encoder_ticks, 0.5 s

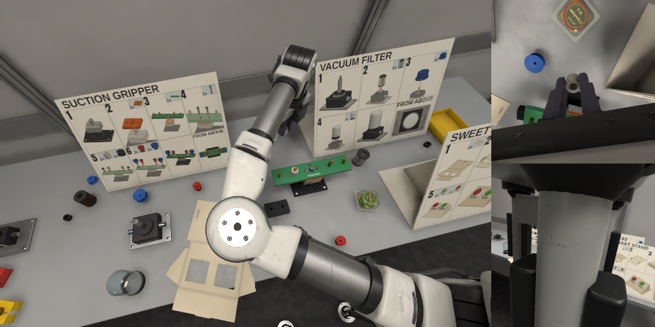R joints -62 96 83 100 84 96 111, 740 104 125, 1 1 -100, 49 -87 0, 19. Torso joints 605. Base. Camera 356 293 655, 49 -8 -87, -22 -97 -4
1342,3136,2988,3189,3000,3143,3316,19,605,0,0,2048

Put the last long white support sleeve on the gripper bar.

1309,3171,2915,3391,2909,3162,3131,0,605,0,0,2048
